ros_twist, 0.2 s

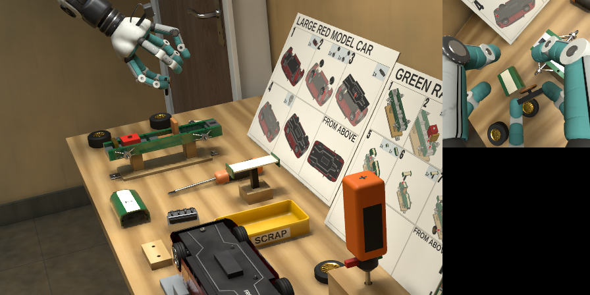R 580 195 188, 66 -28 -70, -68 16 -71, 66, tips 0 -41 146, 39 -13 146, 24 33 146, -24 33 146, -39 -12 146. Base. Camera 217 -1325 628, 26 89 -38, 94 -33 -11

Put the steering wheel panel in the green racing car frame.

twist: {linear: {x: 0.000, y: 0.000, z: 0.000}, angular: {x: 0.00, y: 0.00, z: 0.00}}
gripper: {position: 0.051}
thumb: {thumb_x: 0.000, thumb_y: 0.000, thumb_z: 0.000}
index: {index_x: 0.000, index_y: 0.000, index_z: 0.000}
middle: {middle_x: 0.000, middle_y: 0.000, middle_z: 0.000}
ring: {ring_x: 0.000, ring_y: 0.000, ring_z: 0.000}
little: {little_x: 0.000, little_y: 0.000, little_z: 0.000}
cmd_vel: {linear: {x: 0.000, y: -0.045}, angular: {z: 0.00}}
